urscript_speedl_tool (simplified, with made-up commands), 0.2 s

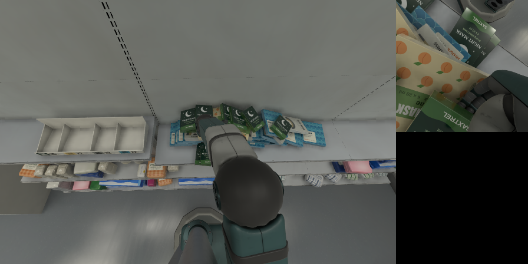R 32 682 421, 6 47 88, -20 87 -45, 36, tips 15 21 124, 21 72 125, 4 72 126. Base. Head 90 62. Camera 890, 0 88 47, 100 0 0

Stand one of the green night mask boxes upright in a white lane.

speedl(in_tool([0.002, -0.009, 0.018, 0.00, 0.00, 0.00]), a=5)
rq_move(157)
set_thumb([0.000, 0.000, 0.000])
set_index([0.000, 0.000, 0.000])
set_middle([0.000, 0.004, -0.006])
set_base([0.000, 0.000, 0.00])
set_head([0.00, 0.00])
